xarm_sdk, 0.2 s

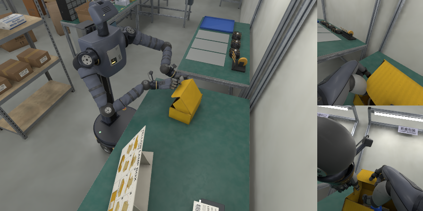R 571 112 967, 60 61 -52, 64 3 77, 28, tips 15 17 124, 15 77 125, 6 43 74, -10 40 66, -21 39 60. L 633 184 928, 73 -32 -61, -40 -92 -1, 0, tips 15 -38 124, 17 -57 126, 6 -45 63, -10 -43 56, -22 -42 51. Base. Camera 960 -815 1797, -35 60 -72, 85 52 2
right.set_servo_cartesian([570.6, 111.9, 967.1, 124.3, -21.8, 121.4])
right.set_gripper_position(248)
right.move_thumb(14.9, 17.1, 124.5)
right.move_index(15.1, 76.7, 125.3)
right.move_middle(5.7, 43.5, 73.8)
right.move_ring(-9.7, 40.4, 66.5)
right.move_little(-21.3, 39.3, 59.6)
left.set_servo_cartesian([633.2, 184.5, 928.5, -179.4, -52.4, -24.3])
left.set_gripper_position(0)
left.move_thumb(15.2, -38.0, 124.2)
left.move_index(16.7, -57.0, 125.8)
left.move_middle(6.5, -44.7, 62.8)
left.move_ring(-10.2, -42.7, 55.6)
left.move_little(-22.0, -42.2, 50.5)
base.move(0.0, 0.0, 0.0)

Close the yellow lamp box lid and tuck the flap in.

right.set_servo_cartesian([571.5, 110.9, 964.9, 124.3, -21.8, 121.4])
right.set_gripper_position(223)
right.move_thumb(15.0, 17.1, 124.5)
right.move_index(15.1, 70.7, 124.3)
right.move_middle(5.7, 43.6, 73.3)
right.move_ring(-9.8, 40.9, 65.9)
right.move_little(-21.3, 39.9, 58.8)
left.set_servo_cartesian([634.3, 183.0, 927.4, -179.9, -51.9, -24.3])
left.set_gripper_position(16)
left.move_thumb(15.2, -34.0, 124.2)
left.move_index(16.8, -60.0, 125.8)
left.move_middle(6.5, -44.7, 62.7)
left.move_ring(-10.5, -42.2, 56.2)
left.move_little(-21.6, -42.2, 50.4)
